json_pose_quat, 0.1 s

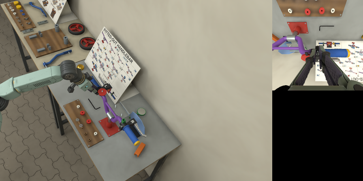R 836 209 228, 50 -1 -87, 0 100 -1, 8. Base. Camera 454 -502 1263, 44 45 -78, 82 -56 14
{"arm": {"position": [0.836, 0.209, 0.228], "rotation": [0.257, 0.000, 0.966, -0.004], "gripper": 0.008}, "base": [0.000, 0.000, 0.000]}

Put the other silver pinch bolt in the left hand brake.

{"arm": {"position": [0.836, 0.209, 0.225], "gripper": 0.000}}
